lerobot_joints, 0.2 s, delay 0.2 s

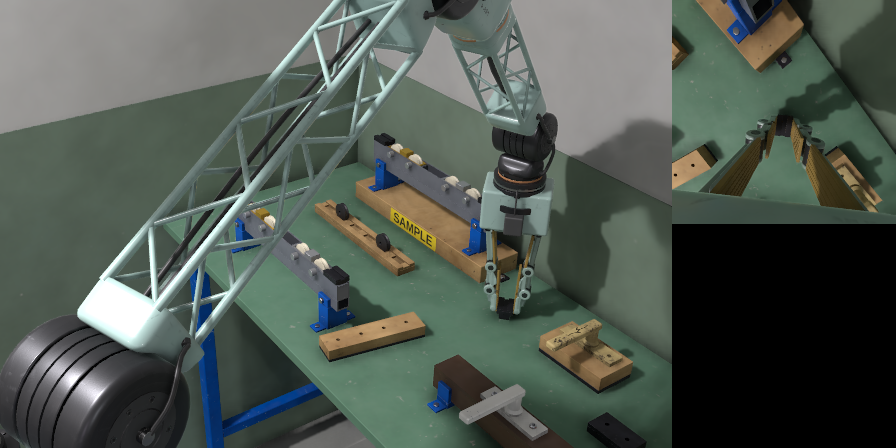R joints -5 57 85 0 38 -23, 922 81 39, 0 0 -100, 48 -88 1, 29. Torso joints 195. Base. Camera -284 -630 991, 62 60 -50, 69 -72 0
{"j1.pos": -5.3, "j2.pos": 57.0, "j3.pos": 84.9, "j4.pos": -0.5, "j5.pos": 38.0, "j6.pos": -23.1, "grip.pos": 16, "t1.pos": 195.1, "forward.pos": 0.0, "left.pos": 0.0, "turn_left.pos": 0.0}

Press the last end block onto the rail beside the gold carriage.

{"j1.pos": -5.6, "j2.pos": 56.5, "j3.pos": 85.1, "j4.pos": -0.5, "j5.pos": 38.3, "j6.pos": -22.8, "grip.pos": 0, "t1.pos": 195.1, "forward.pos": -0.1, "left.pos": 0.0, "turn_left.pos": 0.0}
